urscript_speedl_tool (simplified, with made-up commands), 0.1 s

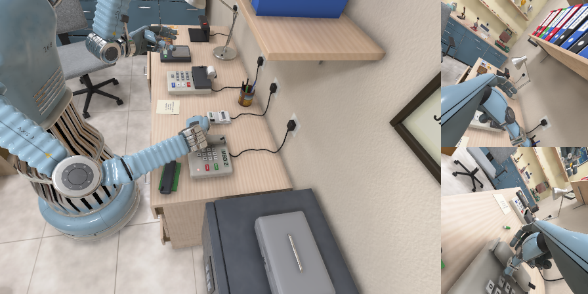R -7 696 573, 33 94 3, -18 4 98, 58, tips 16 52 128, 25 126 127, 6 126 127, -9 63 72, -21 61 63. L -124 429 783, 97 22 6, 10 -17 -98, 108, tips 16 -24 127, 26 -154 127, 7 -154 127, -9 -63 72, -21 -61 66. Camera 759, 9 79 61, 99 -11 0

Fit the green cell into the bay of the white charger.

right: speedl(in_tool([-0.034, -0.032, -0.141, 0.00, 0.00, 0.00]), a=5)
right: rq_move(115)
right: set_thumb([0.000, 0.000, 0.000])
right: set_index([0.000, 0.000, 0.000])
right: set_middle([0.000, 0.000, 0.000])
right: set_ring([0.000, 0.000, 0.000])
right: set_little([0.000, 0.000, 0.000])
left: speedl(in_tool([-0.062, 0.001, 0.024, 0.25, 0.26, -0.59]), a=5)
left: rq_move(39)
left: set_thumb([0.000, 0.000, 0.000])
left: set_index([0.000, 0.016, 0.001])
left: set_middle([0.000, 0.013, 0.000])
left: set_ring([0.000, 0.000, 0.000])
left: set_little([0.000, 0.000, 0.000])
